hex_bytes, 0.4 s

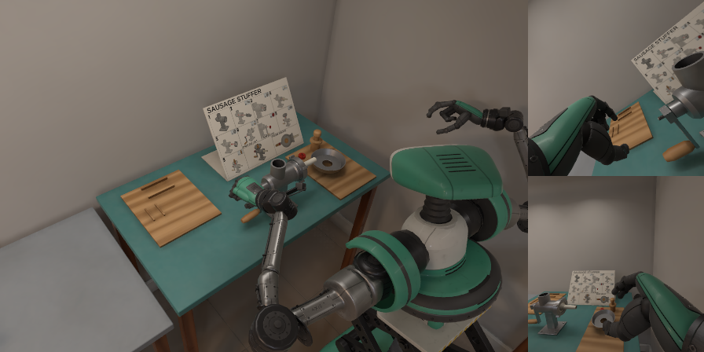R 598 712 1083, -79 61 -3, -37 -45 81, 50, tips 15 14 125, 24 79 125, 6 79 125, -10 40 66, -22 39 60. L -31 870 868, -34 87 36, 60 49 -63, 31, tips 15 -15 124, 15 -79 125, 6 -44 74, -10 -41 66, -21 -39 59. Base. Camera 1070, 3 67 74, 100 -4 0

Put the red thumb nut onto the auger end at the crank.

8048008038008008007A78008008008008008008008008008008008008008008007FC7FE804800800800AE280080080080080080080080080080080080080080080093DCCBA0A
